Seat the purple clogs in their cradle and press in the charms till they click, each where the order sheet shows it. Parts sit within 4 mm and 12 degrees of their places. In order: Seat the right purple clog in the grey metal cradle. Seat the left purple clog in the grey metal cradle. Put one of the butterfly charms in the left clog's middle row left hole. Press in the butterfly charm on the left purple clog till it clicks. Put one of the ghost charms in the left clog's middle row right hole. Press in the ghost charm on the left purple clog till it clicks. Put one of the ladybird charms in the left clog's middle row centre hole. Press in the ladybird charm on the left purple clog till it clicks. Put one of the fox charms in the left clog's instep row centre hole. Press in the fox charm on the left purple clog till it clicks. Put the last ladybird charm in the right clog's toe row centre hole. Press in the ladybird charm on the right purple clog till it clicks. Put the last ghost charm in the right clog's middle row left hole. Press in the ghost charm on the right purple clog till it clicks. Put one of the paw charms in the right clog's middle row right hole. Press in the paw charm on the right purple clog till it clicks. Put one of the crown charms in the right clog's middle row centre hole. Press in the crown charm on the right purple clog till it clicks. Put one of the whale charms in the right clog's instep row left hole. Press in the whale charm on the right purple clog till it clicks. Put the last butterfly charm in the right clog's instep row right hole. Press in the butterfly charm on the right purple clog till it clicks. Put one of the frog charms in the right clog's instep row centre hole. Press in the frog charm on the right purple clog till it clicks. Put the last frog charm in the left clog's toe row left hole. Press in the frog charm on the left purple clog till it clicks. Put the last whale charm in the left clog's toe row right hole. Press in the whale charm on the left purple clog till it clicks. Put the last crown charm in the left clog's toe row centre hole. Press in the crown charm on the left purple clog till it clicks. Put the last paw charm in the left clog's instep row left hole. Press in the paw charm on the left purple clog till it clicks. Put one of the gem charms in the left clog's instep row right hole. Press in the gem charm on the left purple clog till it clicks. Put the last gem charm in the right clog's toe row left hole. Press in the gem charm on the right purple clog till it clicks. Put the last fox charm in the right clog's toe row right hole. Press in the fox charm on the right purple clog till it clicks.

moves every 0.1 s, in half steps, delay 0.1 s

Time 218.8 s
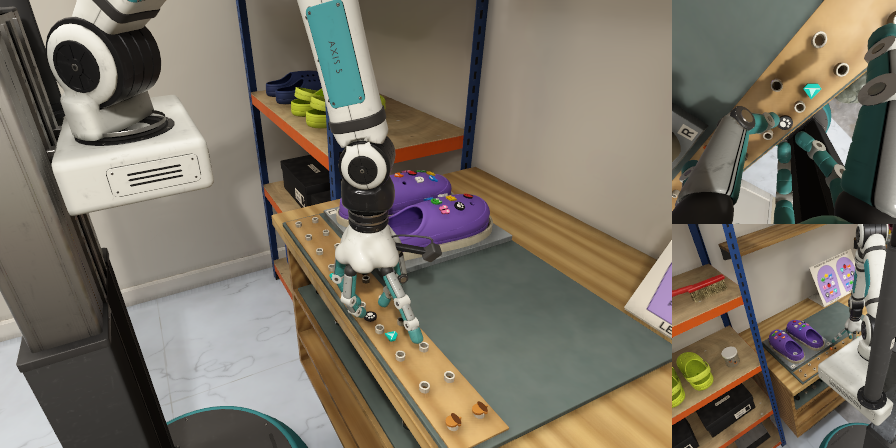C529 R509621400500600500403500476030t500477647i612464629m513518647r487519647l387463629e478461408

R500498500
hold
hold
R498508498
R498518496
R500524496
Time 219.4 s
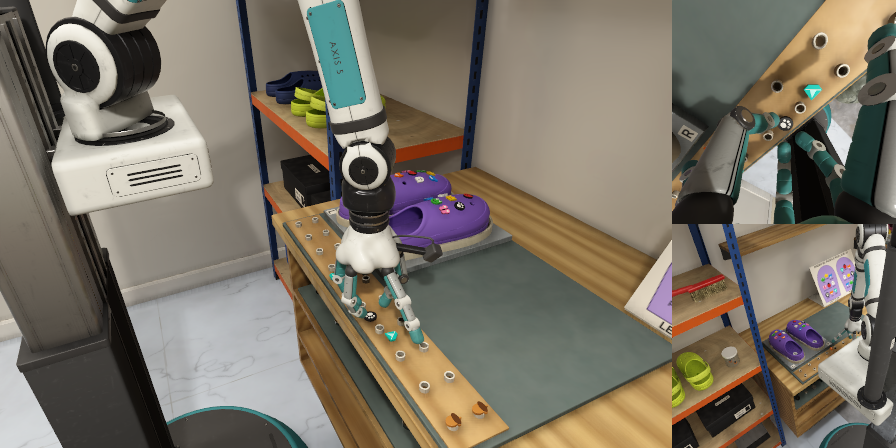C529 R509621400500600500403500476030t500477647i612464629m513518647r487519647l387463629e479462408

R500522498
R498512500
hold
hold
R498498500
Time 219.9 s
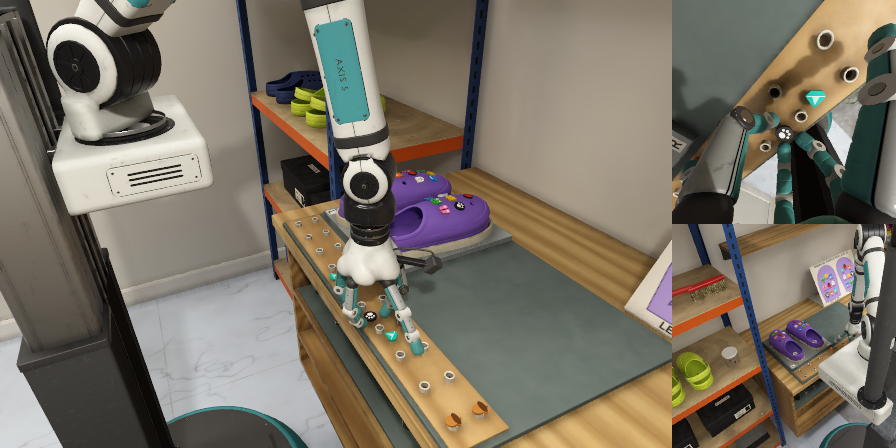C529 R510626400500600500403500476030t500477647i612464629m513518647r487519647l387463629e482465407

Rt500502500m499498500r501499500
Rt500506500m497496500r503496500
Rm497496500
Rt500506500m497496500r503496500
Rt500505500m497495500r503495500
Rt500502499m499498499r501498499
